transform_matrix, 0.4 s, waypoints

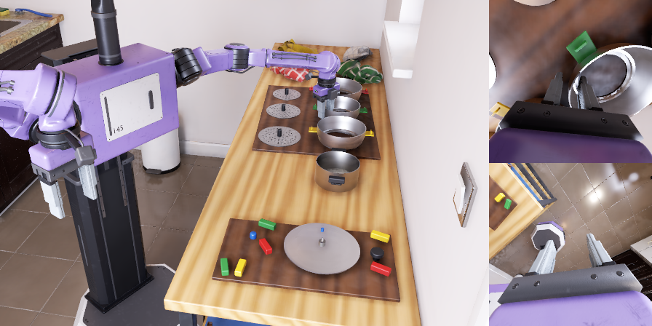R 483 -399 358, -1 0 -100, 8 -100 0, 60. L 287 773 48, 2 6 -100, 29 96 7, 31. Base. Camera 1181 -736 871, -56 64 -52, 75 66 0
right matrix: 0.996 0.084 -0.005 0.483 0.084 -0.996 0.001 -0.399 -0.005 -0.002 -1.000 0.358; gripper: 0.060
left matrix: -0.958 0.285 0.020 0.287 0.286 0.956 0.064 0.773 -0.001 0.066 -0.998 0.048; gripper: 0.031
base: 0.000 0.000 0.000

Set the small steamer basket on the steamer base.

left matrix: -0.958 0.285 0.021 0.287 0.285 0.956 0.064 0.773 -0.001 0.067 -0.998 0.048; gripper: 0.000
